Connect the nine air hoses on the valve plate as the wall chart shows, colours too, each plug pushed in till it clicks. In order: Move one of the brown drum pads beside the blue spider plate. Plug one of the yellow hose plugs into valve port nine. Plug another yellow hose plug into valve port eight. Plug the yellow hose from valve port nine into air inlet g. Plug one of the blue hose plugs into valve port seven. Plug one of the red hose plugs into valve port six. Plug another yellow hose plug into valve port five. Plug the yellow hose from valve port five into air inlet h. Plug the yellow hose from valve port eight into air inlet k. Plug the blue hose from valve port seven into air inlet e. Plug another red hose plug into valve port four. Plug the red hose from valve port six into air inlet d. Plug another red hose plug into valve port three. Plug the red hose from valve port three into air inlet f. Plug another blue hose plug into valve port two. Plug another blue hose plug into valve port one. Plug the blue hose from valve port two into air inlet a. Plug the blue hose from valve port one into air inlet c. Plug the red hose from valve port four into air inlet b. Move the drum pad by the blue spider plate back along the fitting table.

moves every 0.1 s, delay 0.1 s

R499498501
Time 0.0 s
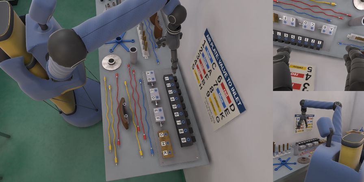C562 R544688399500600500470500595152t500408677i515590678m485590678e447607344

R499497501
R498494501e502497499
R498489501e502492498
R498484501e503487498
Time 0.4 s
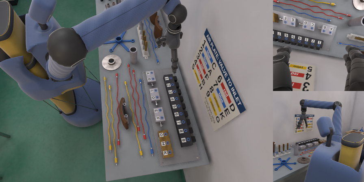C562 R544685400500600500470500595152t500408677i515590678m485590678e447605344

R499481501e503484499
R499477501e502481500
R498473500e501479502
R498472500e501479502
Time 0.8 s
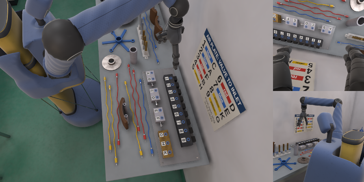C562 R544677400500600500470500595152t500408677i515590678m485590678e447598344

R498476501e502480501
R499479501e503482500
R499479501e503482500
R498480501e503482499
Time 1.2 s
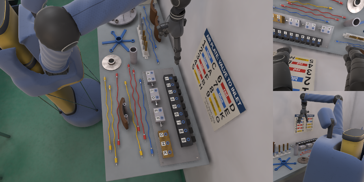C562 R544667399500600500470500595152t500408677i515590678m485590678e446589345

R498479501e503482499
R498479501e503482499
R498478501e502481500
R499478501e503482499
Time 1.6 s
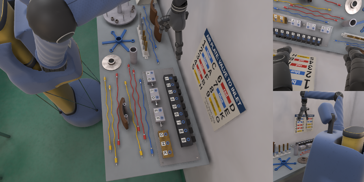C562 R544659400500600500470500595152t500408677i515590678m485590678e446580345

R499478501e503482499
R498479500e503482499
R498478500e502482499
R498479501e503482499
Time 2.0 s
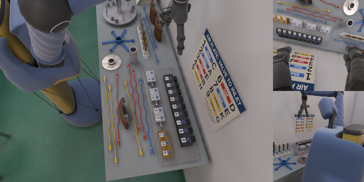C562 R544649399500600500470500595152t500408677i515590678m485590678e446571345

R498479501e503482499
R499479501e503482500
R499479501e503482500
R498478501e502482500
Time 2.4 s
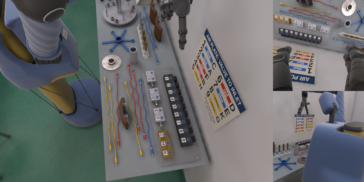C562 R544641399500600500470500595152t500408677i515590678m485590678e446562345

R498479501e502482499
R498479501e503482499
R498479501e503482499
R498479501e503482499
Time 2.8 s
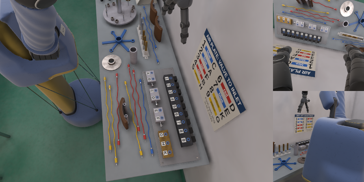C562 R544632399500600500470500595152t500408677i515590678m485590678e446553345

R498481501e504483498
R498485501e505484496
R499490501e504490497
R499494501e503497499
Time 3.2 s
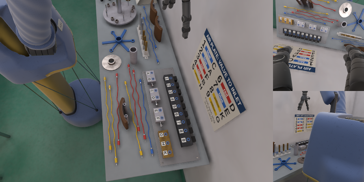C562 R544625399500600500470500595152t500408677i515590678m485590678e447545344

hold
hold
R498497501
hold
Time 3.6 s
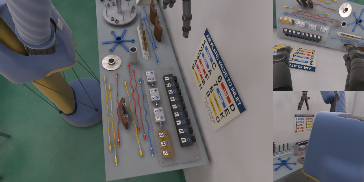C562 R544625399500600500470500595152t500408677i515590678m485590678e447544344

hold
R498496501
R498493501e503496499
R498488501e503491499
R498483501e503487499
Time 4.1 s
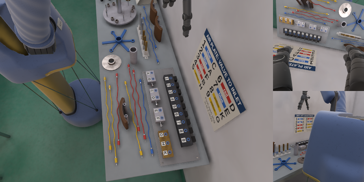C562 R544623399500600500470500595152t500408677i515590678m485590678e447543344

R498480501e503484500
R499475501e502480501
R498472501e502478503
R498474501e502479502
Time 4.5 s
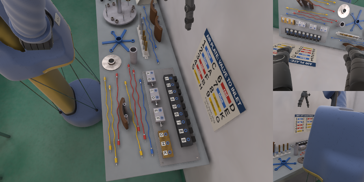C562 R544613399500600500470500595152t500408677i515590678m485590678e446535344

R498477501e503481500
R498479501e503482499
R498479501e503481500
R498478501e503481500
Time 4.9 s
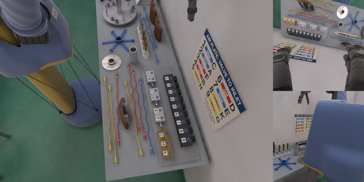C562 R544604399500600500470500595152t500408677i515590678m485590678e446525345

R498478501e503482499
R498478501e503482500
R498479501e503482500
R498479501e503482499
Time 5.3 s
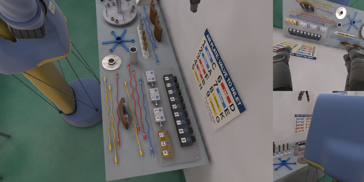C562 R544595399500600500470500595152t500408677i515590678m485590678e446516345

R498479501e503482499
R498479501e503482499
R498478501e503481500
R498477501e503481500
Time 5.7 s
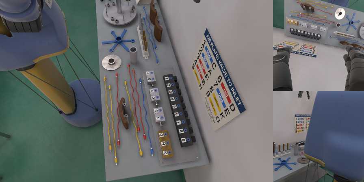C562 R544586399500600500470500595152t500408677i515590678m485590678e446507345

R498477501e503481500
R498478501e503482499
R498479501e503482499
R498479501e503482499
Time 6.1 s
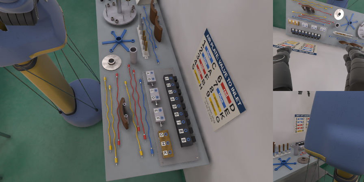C562 R544577399500600500470500595152t500408677i515590678m485590678e446498345

R498478501e503481500
R498478501e503481500
R498478502e503481500
R498479501e504482499
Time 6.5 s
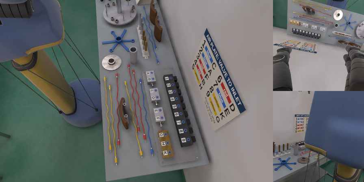C562 R544568399500600500470500595152t500408677i515590678m485590678e446489345

R498482501e505484496
R498487501e505488496
R498493501e503494498
Re502500500
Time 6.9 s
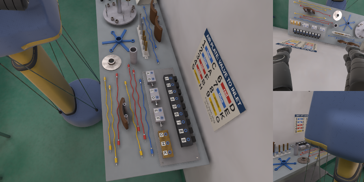C562 R544562399500600500470500595152t500408677i515590678m485590678e447481344

hold
hold
hold
hold
R491519497502495499500t500506500i500494500m500494500e495505485
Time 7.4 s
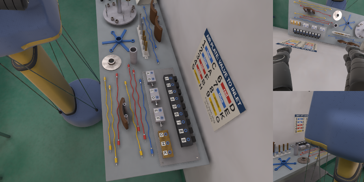C562 R544561399500600500470500595152t500408677i515590678m485590678e447481344

R485541493503490499500t500512500i500488500m500488500e494515465
R482548490504488499500t500511500i500489500m500489500
R484548490505487499500t500510499i500490499m500490499
R484548492505487499500t500507499i500490499m500490499
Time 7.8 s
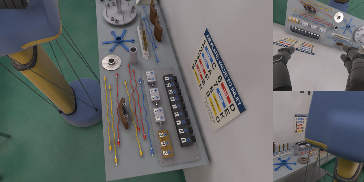C562 R539579396501600504456497590136t500420677i515578679m485578679e445489327

R484548494505488499500t500506500i500489500m500489500
R483547495505488499500t500506500i500488500m500488500
R483547494505488499500t500507500i500487500m500488500
R483547492505488499500t500508500i500488500m500488500
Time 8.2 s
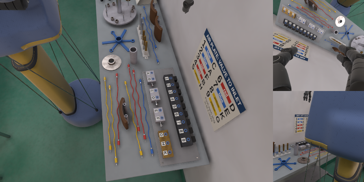C562 R533598393501599511441492581117t500427677i515567678m485567678e445500315

R483548491504488499500t500508500i500488500m500488500e503540466
R484547491504488499500t500508500i500488500m500488500
R485547492505488499500t500509500i500488500m500488500
R484547493505488499500t500509500i500488500m500488500
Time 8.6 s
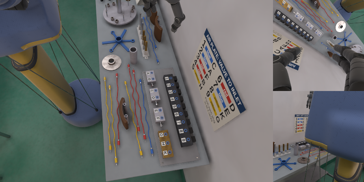C562 R527620389499599517427488568093t500437677i515552678m485552678e446515301

R483548492504488499500t500510500i500495500m500495500
R484547493504488498500t500509500i500495500m500495500
R484547493504488499500t500511500i500496500m500496500
R483548492504488499500t500512500
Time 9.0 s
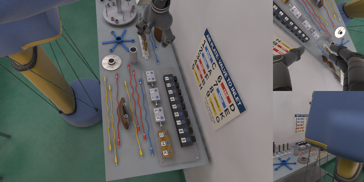C562 R521642386497597523416485552072t500448677i515542678m485542678e446531291

R484548492504488499500t500507499i500494499m500494499
R485547492504488499500t500502500i500499500m500499500e499542481
R484548492504488498500t500505499i500497499m500496499e498542483
R484547492504488498500t500502500i500502500m500502500e497539485
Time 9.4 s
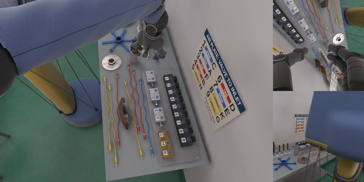C562 R514664382493596529407483534056t500458676i515537678m485537678e446547283

R484547492504488499500e498534488
R484547493504488499500m500502501
R485548492504488499500
R485547492504489498500
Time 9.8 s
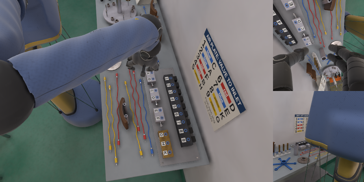C562 R508686378489594533403483514056t500460676i515538678m485538678e446561278

R485544493504489498500
R490526495502493499500
R497507499
R499498502
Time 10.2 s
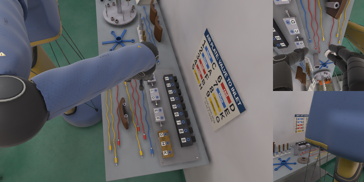C562 R502704375484592536401484498056t500460676i515538678m485539678e448570277

hold
hold
hold
R499498501
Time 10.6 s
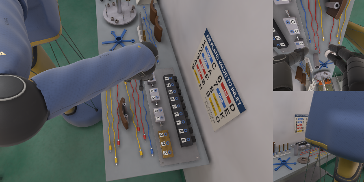C562 R502704375485592536401484499056t500460676i515538678m485539678e448569277

R498497502
hold
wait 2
R499499500
hold
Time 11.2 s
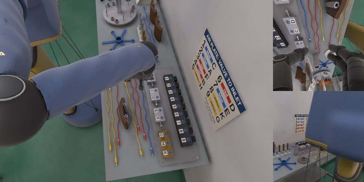C562 R502704375485592536401484499056t500460676i515538678m485539678e448569277

R499498500 B499500501
R499498500
R499498499500501500500 B498500502
R500499498
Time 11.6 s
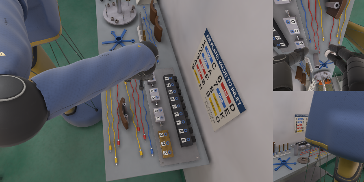C562 R502704375485592536401484499056t500460676i515538678m485539678e448569277

B498501502
R500499499 B497501503
R500498498 B496500504
R500498497500501500500 B496500504
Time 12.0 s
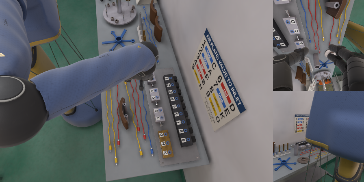C562 R503704375485592536401484498056t500460676i515538678m485539678e447570277

R500499496 B496501504
R501499497500501499500 B496501504
R501498497 B495501505
R501498496500501500500 B495501506
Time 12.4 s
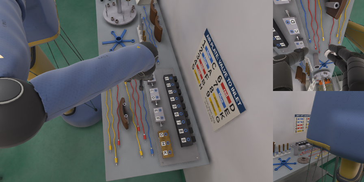C562 R502704375485592536401484499056t500460676i515538678m485539678e446572277

R501498496500502500500 B494500506
R502499496 B494500506
R501499495499501500500 B494501506
R502499495499501500500 B493501506
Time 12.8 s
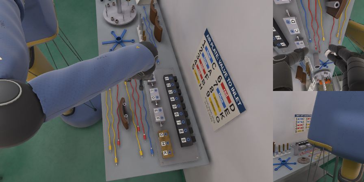C562 R503704375485592536401484499056t500460676i515538678m485539678e445573277

R502498495500501500500 B493501507
R502498494500502500500 B493501508
R502499493e495506496 B492501508
R503499493500502500500e494506495 B491501508
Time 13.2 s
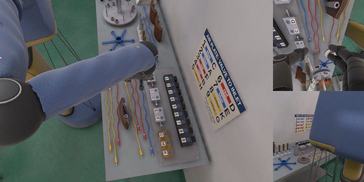C562 R503704375485592536401484499056t500460676i515538678m485539678e444573278

R502499493e495503496 B491501509
R502498493500502499500e496500499 B491501509
R503498493e496499498 B491502509
R503498493500502500500 B490502510
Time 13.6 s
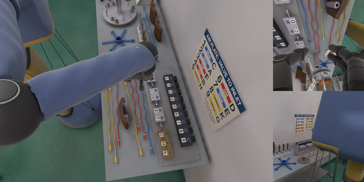C562 R502704375485592536401484499056t500460676i515538678m485539678e443574279

R503498492499502500500 B490501510
R503499491499502500500 B490501510
R504499490500502500500 B489501511
R504498491500502500500 B489501511
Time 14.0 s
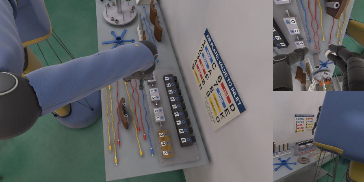C562 R503704375485592536401484499056t500460676i515538678m485539678e443572281

R504498491500502500500 B489502512
R503499490500503500500 B488502512
R504498491500503499500 B488502512
R504498490500502499500 B488502512
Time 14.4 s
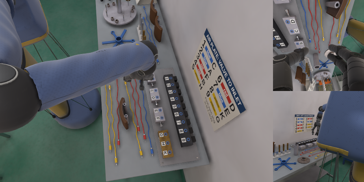C562 R503704376484592536401484499056t500460676i515538678m485539678e443568283

R504499489500502500500 B487501512
R505498489500503500500 B487501513
R505498488500503500500 B487502514
R504499489500503500500 B487502513
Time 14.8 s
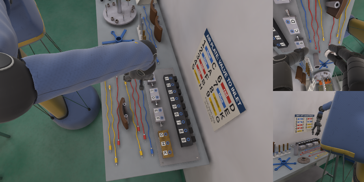C562 R503704376485592536401484499056t500460676i515538678m485539678e442564287

R504498489 B487502513
R505498488500502499500 B486502514
R505499488499503499500 B485502515
R505498488500504500500 B486502515
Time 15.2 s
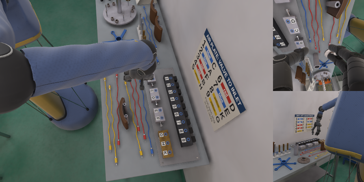C562 R503704376484592536401484498056t500460676i515538678m485539678e442562289

R505498487500503500500 B486501514
R505498487500503500500 B485501514
R506499487500503500500 B485502515
R505498487500503499500 B485502516
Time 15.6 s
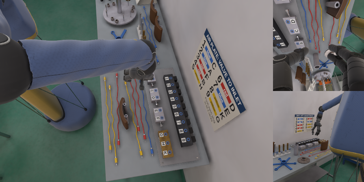C562 R503704376484592536401484499056t500460676i515538678m485539678e442559291

R505498488500503499500 B484502516
R505498487500503500500 B484502516
R505498486500503500500 B484502516
R506499485499503500500 B484502516
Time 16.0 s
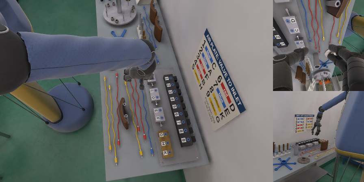C562 R503704376484592536401484498056t500460676i515538678m485539678e441557294

R506499486499503500500 B484502516
R506499486500504499500 B484502516
R506498486500504499500 B484502516
R506498486500503500500 B483502517
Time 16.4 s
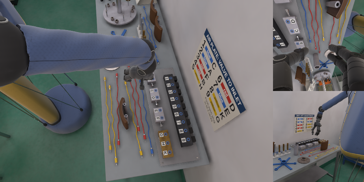C562 R503704376485592536401484499056t500460676i515538678m485539678e440555297

R506498485500503500500 B483502517
R506498485500503500500 B484503517
R507498485500504500500 B483503517
R506498486500504499500 B483502517
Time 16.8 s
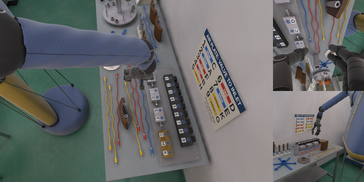C562 R503704376484592536401484498056t500460676i515538678m485539678e440553300

R506498484500503499500 B483502517
R507499484500503500500 B482502517
R506499485500504500500 B482502518
R506498485500504499500 B483502518
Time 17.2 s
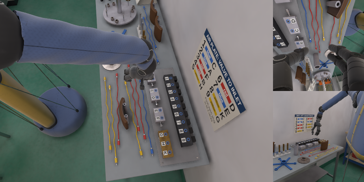C562 R503704376484592536401484498056t500460676i515538678m485539678e439552303

R506498485500503499500 B483502517
R506498485499503500500 B483502517
R506498485499504500500 B483502518
R507498485500504500500 B482502518
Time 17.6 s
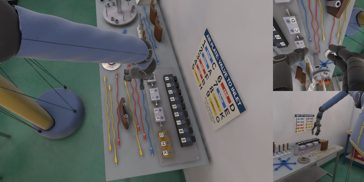C562 R503704377485592536401484498056t500460676i515538678m485539678e438550306

R507498484500503500500 B482502517
R506498484500503499500 B483503517
R506498485500504499500 B483503518
R506498485500504500500 B482502518
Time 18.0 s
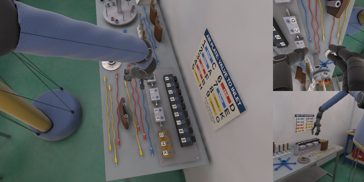C562 R503704377485592536401484498056t500460676i515538678m485539678e437549308

R507498484500503500500 B482502517
R506499484500503500500 B483502517
R506499485500504500500 B483502517
R507499485500504500500 B483502517
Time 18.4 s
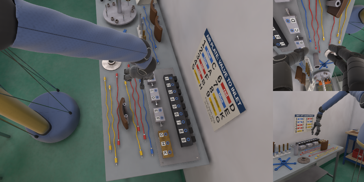C562 R503704377484592536401484498056t500460676i515538678m485539678e435549310

R506498485500503499500 B483502518
R506498485500503499500 B483502518
R506498485500503500500 B483502517
R506498484500504500500 B483502517
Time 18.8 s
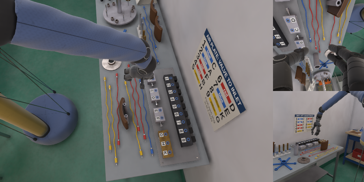C562 R503704378485592536401484498056t500460676i515538678m485539678e434548312

R506498485500504500500 B483502517
R506498485500503500500 B483502517
R507498485500503499500 B483502517
R506499485500503499500 B483502517
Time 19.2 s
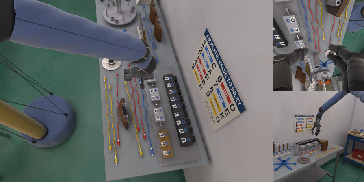C562 R503704378484592536401484498056t500460676i515538678m485539678e433548314

R506499485500503500500 B483503517
R506498485500504500500 B484503516
R505498486500504499500 B484502516
R506498486500503499500 B484502516
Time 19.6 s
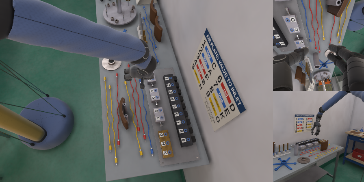C562 R503704378484592536401484498056t500460676i515538678m485539678e432548315

R506498485500503500500 B484502516
R506498486500503500500 B485502515
R506498486500503500500 B485502515
R505498487500503500500 B485502515
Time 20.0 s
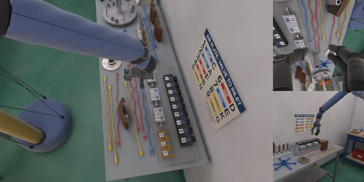C562 R503704378484592536401484498056t500460676i515538678m485539678e431548317

R505498486500503500500 B485501515
R506498486500503499500 B485501515
R506498486500503499500 B485502515
R504498487500503500500 B486502515
